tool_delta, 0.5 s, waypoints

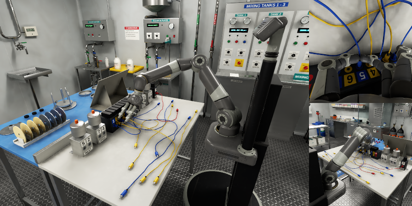R -177 616 1085, -30 94 -18, -44 -31 -85, 0, tips 0 -15 158, 30 107 170, 0 8 160, -30 106 170. Base. Camera 668, -1 42 91, 100 2 0

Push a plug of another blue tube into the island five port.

R498499500482499503500t500505497i500491504m500491496r500491505 B500500500
